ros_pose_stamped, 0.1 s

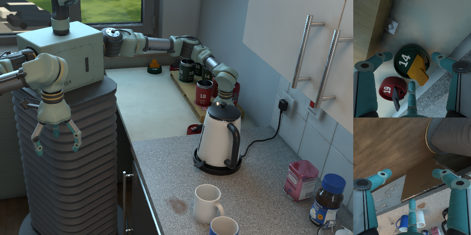R 437 -299 1126, 0 0 -100, 0 100 0, 96, tips 0 -57 147, 48 28 147, -48 28 147. L 472 485 882, 0 0 -100, 86 50 0, 93, tips 0 54 147, 47 -27 147, -47 -27 147. Base. Camera 1341 -819 1827, -56 65 -51, 73 68 6
right_pose: {position: {x: 0.4368, y: -0.2992, z: 1.1256}, orientation: {x: 0.000, y: -1.000, z: 0.000, w: 0.001}}
right_gripper: {position: 0.0962}
right_thumb: {thumb_x: 0.0000, thumb_y: -0.0566, thumb_z: 0.1469}
right_index: {index_x: 0.0483, index_y: 0.0281, index_z: 0.1467}
right_middle: {middle_x: -0.0483, middle_y: 0.0281, middle_z: 0.1467}
left_pose: {position: {x: 0.4716, y: 0.4849, z: 0.8817}, orientation: {x: -0.498, y: -0.867, z: 0.000, w: 0.002}}
left_gripper: {position: 0.0927}
left_thumb: {thumb_x: 0.0000, thumb_y: 0.0542, thumb_z: 0.1466}
left_index: {index_x: 0.0471, index_y: -0.0274, index_z: 0.1468}
left_middle: {middle_x: -0.0470, middle_y: -0.0272, middle_z: 0.1467}
base: {forward: 0.0000, left: 0.0000, turn_left: 0.000}

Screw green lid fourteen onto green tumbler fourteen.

right_pose: {position: {x: 0.4365, y: -0.2994, z: 1.1257}, orientation: {x: 0.000, y: -1.000, z: 0.000, w: 0.001}}
right_gripper: {position: 0.0968}
right_thumb: {thumb_x: 0.0000, thumb_y: -0.0564, thumb_z: 0.1470}
right_index: {index_x: 0.0486, index_y: 0.0283, index_z: 0.1467}
right_middle: {middle_x: -0.0486, middle_y: 0.0283, middle_z: 0.1467}
left_pose: {position: {x: 0.4713, y: 0.4854, z: 0.8708}, orientation: {x: -0.498, y: -0.867, z: -0.001, w: 0.001}}
left_gripper: {position: 0.0862}
left_thumb: {thumb_x: 0.0000, thumb_y: 0.0521, thumb_z: 0.1467}
left_index: {index_x: 0.0432, index_y: -0.0255, index_z: 0.1469}
left_middle: {middle_x: -0.0431, middle_y: -0.0247, middle_z: 0.1467}
base: {forward: -0.0001, left: 0.0001, turn_left: 0.000}
